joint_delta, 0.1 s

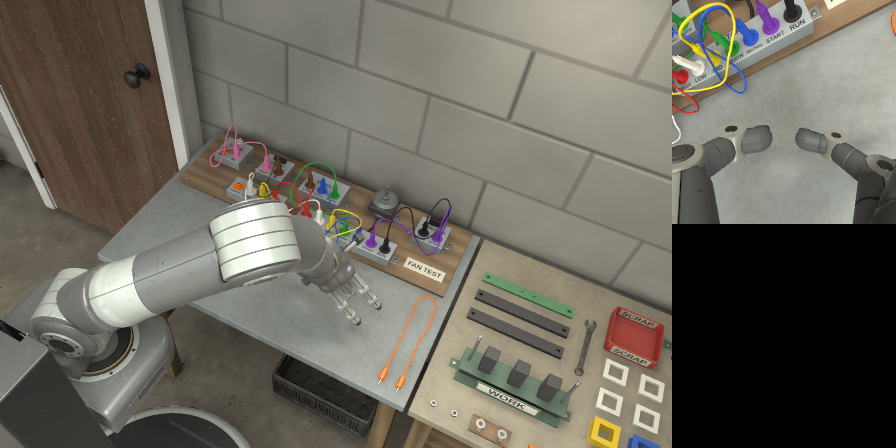R joints 74 46 41 125 45 -6 27, 544 -245 119, 52 5 -85, -38 -88 -29, 21, tips 0 -23 158, 30 125 157, 0 21 160, -30 125 157. Torso joints 844. Base. Camera -219 -559 1289, 59 25 -77, 46 -89 6

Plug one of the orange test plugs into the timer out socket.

R429467359442406666406500t500499500i500500500m500501500r500500500 B500500500
